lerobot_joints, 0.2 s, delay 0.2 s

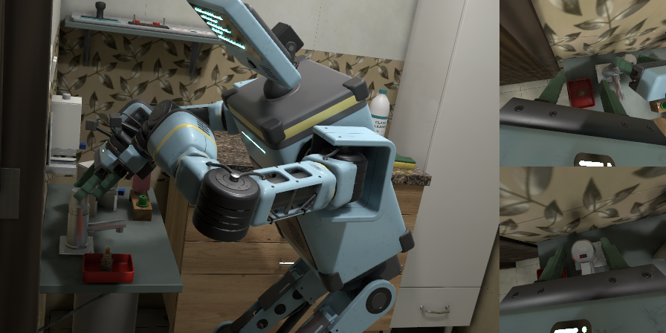R joints 104 27 -74 116 -139 100 80, 554 -91 912, 62 -4 -79, -6 -100 0, 62. L joints 119 34 -78 123 -119 83 64, 516 61 977, 56 -25 -79, -40 -91 0, 60. Torso joints 357. Base. Camera 672 1279 1441, -35 -89 -30, -94 32 14
{"right_j1.pos": 103.6, "right_j2.pos": 27.3, "right_j3.pos": -73.5, "right_j4.pos": 115.9, "right_j5.pos": -139.1, "right_j6.pos": 100.1, "right_j7.pos": 80.3, "right_grip.pos": 56, "left_j1.pos": 118.8, "left_j2.pos": 34.0, "left_j3.pos": -77.9, "left_j4.pos": 122.7, "left_j5.pos": -118.9, "left_j6.pos": 83.4, "left_j7.pos": 64.0, "left_grip.pos": 55, "t1.pos": 357.4, "forward.pos": 0.0, "left.pos": 0.0, "turn_left.pos": 0.0}

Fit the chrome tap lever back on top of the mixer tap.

{"right_j1.pos": 118.3, "right_j2.pos": 29.7, "right_j3.pos": -77.4, "right_j4.pos": 122.0, "right_j5.pos": -124.6, "right_j6.pos": 102.4, "right_j7.pos": 87.8, "right_grip.pos": 56, "left_j1.pos": 118.8, "left_j2.pos": 34.0, "left_j3.pos": -77.9, "left_j4.pos": 122.7, "left_j5.pos": -118.9, "left_j6.pos": 83.4, "left_j7.pos": 64.1, "left_grip.pos": 55, "t1.pos": 357.7, "forward.pos": 0.0, "left.pos": 0.0, "turn_left.pos": 0.0}
